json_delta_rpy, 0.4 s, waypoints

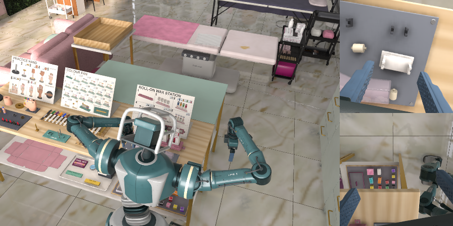R 377 -359 242, 0 -2 -100, -97 -23 0, 110. L 377 269 54, 0 0 -100, 7 100 0, 63. Base. Camera -857 -374 1466, 74 23 -63, 32 -95 4

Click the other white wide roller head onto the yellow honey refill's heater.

{"right": {"position": {"x": -0.2, "y": 0.3, "z": -0.2}}, "left": {"position": {"x": 0.4, "y": -0.1, "z": -0.3}, "rotation": {"roll": 0.2, "pitch": 0.0, "yaw": 0.4}, "grip": 0.60}, "base": {"forward": 0.0, "left": 0.0, "turn_left": 0.1}}
